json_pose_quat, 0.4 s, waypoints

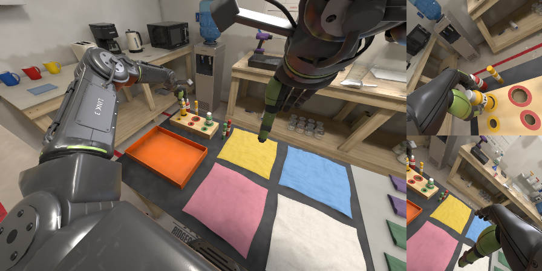R 360 33 381, 0 0 -100, 100 0 0, 96, tips 15 -12 123, 21 106 124, 4 106 125, -13 107 122, -28 104 102. L 645 494 127, 1 0 -100, -97 -26 -1, 28, tips 16 -22 125, 24 -65 125, 5 -65 125, -10 -43 56, -22 -42 51. Base. Head 30 45. Camera 94 43 558, 62 35 -71, 49 -87 0
{"right": {"position": [0.360, 0.033, 0.381], "rotation": [0.000, -0.708, -0.707, 0.001], "gripper": 0.096, "thumb": [0.015, -0.012, 0.123], "index": [0.021, 0.106, 0.124], "middle": [0.004, 0.106, 0.125], "ring": [-0.013, 0.107, 0.122], "little": [-0.028, 0.104, 0.102]}, "left": {"position": [0.645, 0.494, 0.127], "rotation": [0.004, -0.793, 0.610, -0.002], "gripper": 0.028, "thumb": [0.016, -0.022, 0.125], "index": [0.024, -0.065, 0.125], "middle": [0.005, -0.065, 0.125], "ring": [-0.010, -0.043, 0.056], "little": [-0.022, -0.042, 0.051]}, "base": [0.000, 0.000, 0.000], "head": [0.515, 0.783]}

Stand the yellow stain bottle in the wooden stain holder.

{"right": {"rotation": [0.000, -0.708, -0.707, 0.000]}, "left": {"position": [0.647, 0.495, 0.124], "rotation": [0.002, -0.793, 0.609, -0.002], "gripper": 0.014, "thumb": [0.016, -0.038, 0.121], "index": [0.023, -0.059, 0.124], "middle": [0.006, -0.056, 0.122], "ring": [-0.011, -0.042, 0.056], "little": [-0.021, -0.041, 0.052]}, "base": [0.000, -0.001, 0.000]}
